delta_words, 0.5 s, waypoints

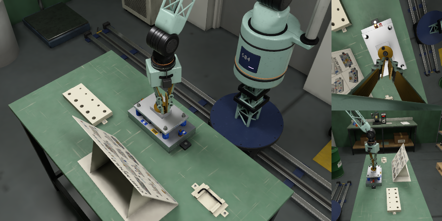R -18 1045 946, 0 100 0, 97 0 24, 11. Base. Camera 1198, -1 75 66, 100 1 0

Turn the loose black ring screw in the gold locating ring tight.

R right 0 ccw 3 open 15 B500500500
